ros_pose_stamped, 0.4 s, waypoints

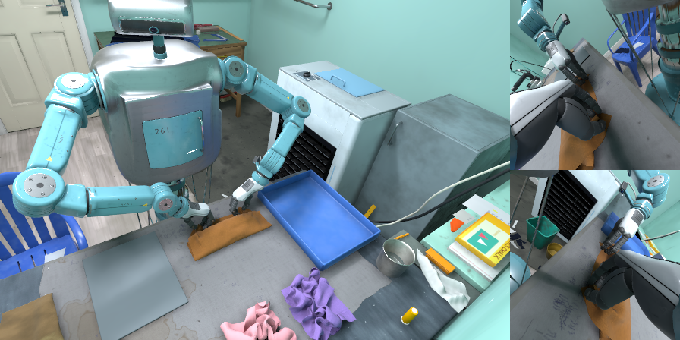R 336 -14 14, 0 1 -100, 9 100 1, 10, tips 16 37 122, 21 60 123, 4 64 124. L 335 154 14, 1 -2 -100, -8 100 -2, 17, tips 16 -33 122, 21 -64 124, 4 -67 124. Base. Camera 945 -253 814, -62 46 -64, 53 84 9
right_pose: {position: {x: 0.3363, y: -0.0139, z: 0.0135}, orientation: {x: 0.046, y: 0.999, z: 0.006, w: 0.001}}
right_gripper: {position: 0.0105}
right_thumb: {thumb_x: 0.0161, thumb_y: 0.0368, thumb_z: 0.1217}
right_index: {index_x: 0.0209, index_y: 0.0602, index_z: 0.1234}
right_middle: {middle_x: 0.0041, middle_y: 0.0643, middle_z: 0.1239}
left_pose: {position: {x: 0.3350, y: 0.1544, z: 0.0137}, orientation: {x: -0.042, y: 0.999, z: -0.011, w: 0.005}}
left_gripper: {position: 0.0167}
left_thumb: {thumb_x: 0.0159, thumb_y: -0.0335, thumb_z: 0.1223}
left_index: {index_x: 0.0209, index_y: -0.0637, index_z: 0.1243}
left_middle: {middle_x: 0.0041, middle_y: -0.0667, middle_z: 0.1243}
base: {forward: 0.0000, left: 0.0000, turn_left: 0.000}

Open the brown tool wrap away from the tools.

right_pose: {position: {x: 0.3364, y: -0.0141, z: 0.0131}, orientation: {x: 0.049, y: 0.999, z: 0.006, w: 0.001}}
right_gripper: {position: 0.0158}
right_thumb: {thumb_x: 0.0151, thumb_y: 0.0328, thumb_z: 0.1237}
right_index: {index_x: 0.0209, index_y: 0.0626, index_z: 0.1256}
right_middle: {middle_x: 0.0041, middle_y: 0.0637, middle_z: 0.1249}
left_pose: {position: {x: 0.3350, y: 0.1545, z: 0.0137}, orientation: {x: -0.047, y: 0.999, z: -0.012, w: 0.006}}
left_gripper: {position: 0.0275}
left_thumb: {thumb_x: 0.0154, thumb_y: -0.0263, thumb_z: 0.1237}
left_index: {index_x: 0.0213, index_y: -0.0662, index_z: 0.1254}
left_middle: {middle_x: 0.0041, middle_y: -0.0669, middle_z: 0.1249}
base: {forward: 0.0004, left: 0.0000, turn_left: 0.000}
